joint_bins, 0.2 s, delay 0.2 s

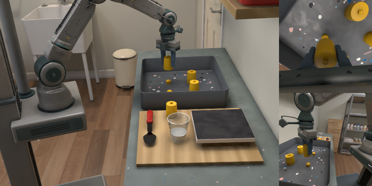R joints -12 34 -8 89 6 57 -31, 614 63 115, 0 1 -100, 54 -84 0, 45. Torso joints 489. Base. Camera 97 -1356 734, 22 86 -46, 96 -28 -6

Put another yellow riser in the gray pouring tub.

129 134 129 132 129 118 127 80 128 128 128 128
